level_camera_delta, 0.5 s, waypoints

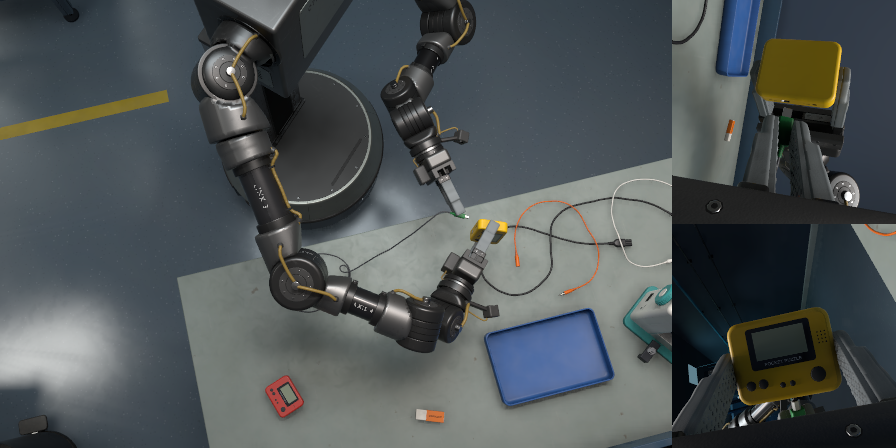R 302 1260 256, 52 18 83, -7 98 -17, 74. L 245 1261 310, 44 14 -89, 1 -99 -15, 11. Camera 1436, 0 98 22, 100 0 0

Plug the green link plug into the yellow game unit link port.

R530485524518509504490 L525487501483493511489
